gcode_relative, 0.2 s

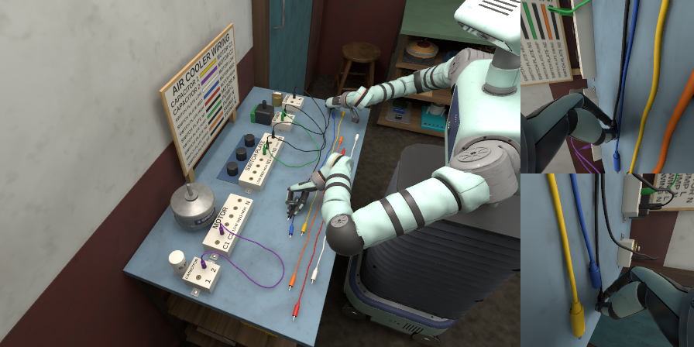R 486 -361 771, 10 -71 -70, 99 13 1, 0, tips 13 31 104, 13 50 107, 6 36 54. L 484 232 771, 5 71 -71, -100 6 -1, 0, tips 10 -31 105, 13 -49 107, 5 -37 54. Base. Camera 357 804 1581, 26 -63 -74, -93 -36 -2

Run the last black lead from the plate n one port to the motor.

T1 G91 G1 X-0.6 Y0.4 Z2.4
T1 M100 (middle) 0.0 1.1 -1.6
T2 G91 G1 X-0.2 Y-0.4 Z1.9
T2 M100 (middle) 0.0 -1.0 -1.7
